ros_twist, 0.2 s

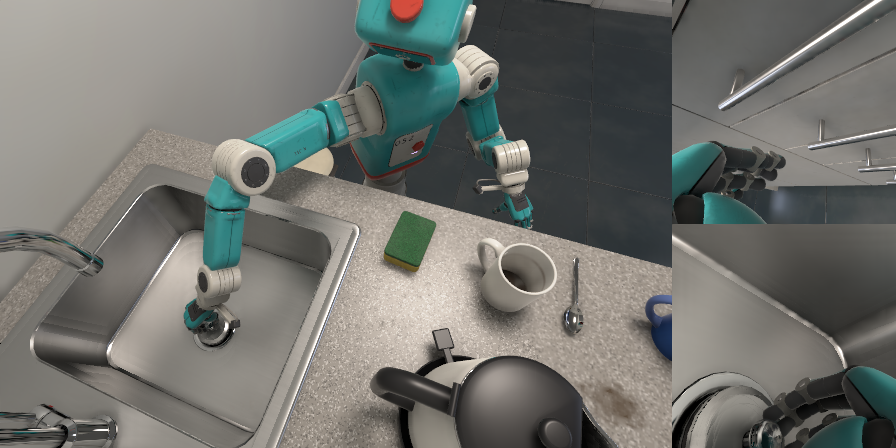R 245 -551 34, 0 0 -100, 7 -100 0, 15, tips 10 17 82, 14 42 83, 3 42 83, -8 36 80, -18 37 72. L 314 133 38, 0 0 -100, -100 0 0, 63, tips 10 8 81, 14 -69 82, 3 -70 83, -8 -70 80, -19 -69 68. Camera 531 -343 740, -48 16 -86, 41 91 -6

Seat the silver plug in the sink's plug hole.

right_twist: {linear: {x: 0.002, y: 0.000, z: -0.032}, angular: {x: 0.00, y: 0.00, z: 0.00}}
right_gripper: {position: 0.000}
right_thumb: {thumb_x: 0.000, thumb_y: 0.000, thumb_z: 0.000}
right_index: {index_x: 0.000, index_y: 0.000, index_z: 0.000}
right_middle: {middle_x: 0.000, middle_y: 0.000, middle_z: 0.000}
right_ring: {ring_x: 0.000, ring_y: 0.000, ring_z: 0.000}
right_little: {little_x: 0.000, little_y: 0.000, little_z: 0.000}
left_twist: {linear: {x: 0.000, y: 0.000, z: 0.000}, angular: {x: 0.00, y: 0.00, z: 0.00}}
left_gripper: {position: 0.063}
left_thumb: {thumb_x: 0.000, thumb_y: 0.000, thumb_z: 0.000}
left_index: {index_x: 0.000, index_y: 0.000, index_z: 0.000}
left_middle: {middle_x: 0.000, middle_y: 0.000, middle_z: 0.000}
left_ring: {ring_x: 0.000, ring_y: 0.000, ring_z: 0.000}
left_little: {little_x: 0.000, little_y: 0.000, little_z: 0.000}
